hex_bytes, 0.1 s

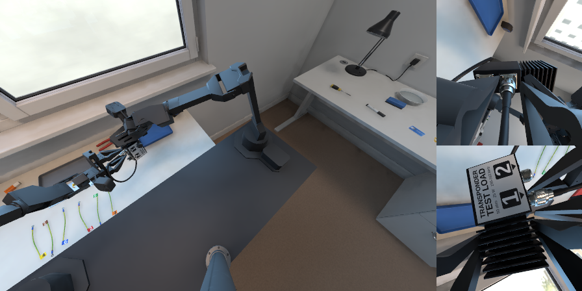R -378 506 346, -63 76 13, -49 -25 -84, 60. L -393 523 291, 51 26 82, 3 -96 29, 31. Camera 752, 0 85 53, 100 0 0

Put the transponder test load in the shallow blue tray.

8008008008008008003FF8008008008007FF852DCD
